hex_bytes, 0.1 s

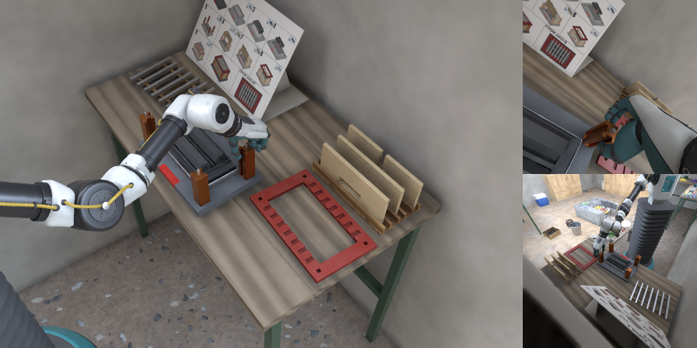R -31 953 904, 1 100 0, 80 0 59, 40, tips 15 18 124, 24 73 125, 6 73 126, -10 40 61, -22 39 56. Base. Camera 1071, 0 76 65, 100 0 0

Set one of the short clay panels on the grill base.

8017FF7C78008008009898008008008008008008008008008017FE81380B7FD810800800800
